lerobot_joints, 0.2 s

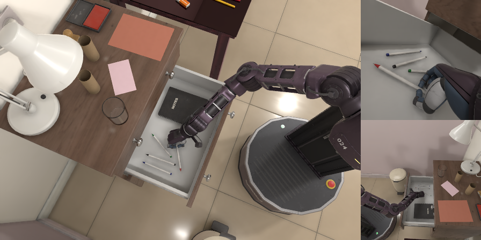R joints 16 48 -38 69 30 -29 59, 495 -375 481, 11 21 -97, 88 -48 0, 0, tips 15 27 90, 17 43 91, 5 36 60, -8 34 53, -17 33 49. Torso joints 470. Camera 618 -151 1657, -17 -26 -95, -83 56 0
{"j1.pos": 16.5, "j2.pos": 48.3, "j3.pos": -37.9, "j4.pos": 69.3, "j5.pos": 30.2, "j6.pos": -29.4, "j7.pos": 58.6, "grip.pos": 0, "thumb_x.pos": 14.6, "thumb_y.pos": 27.4, "thumb_z.pos": 89.5, "index_x.pos": 16.7, "index_y.pos": 43.0, "index_z.pos": 90.8, "middle_x.pos": 5.4, "middle_y.pos": 36.5, "middle_z.pos": 60.0, "ring_x.pos": -8.1, "ring_y.pos": 34.0, "ring_z.pos": 53.3, "little_x.pos": -17.4, "little_y.pos": 32.6, "little_z.pos": 48.7, "t1.pos": 470.1}

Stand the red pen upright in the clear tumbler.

{"j1.pos": 16.0, "j2.pos": 49.8, "j3.pos": -37.1, "j4.pos": 72.3, "j5.pos": 30.3, "j6.pos": -31.3, "j7.pos": 59.4, "grip.pos": 0, "thumb_x.pos": 15.5, "thumb_y.pos": 32.6, "thumb_z.pos": 87.8, "index_x.pos": 17.2, "index_y.pos": 38.1, "index_z.pos": 88.3, "middle_x.pos": 5.4, "middle_y.pos": 36.4, "middle_z.pos": 58.4, "ring_x.pos": -8.1, "ring_y.pos": 34.0, "ring_z.pos": 51.4, "little_x.pos": -16.5, "little_y.pos": 32.6, "little_z.pos": 46.9, "t1.pos": 470.1}
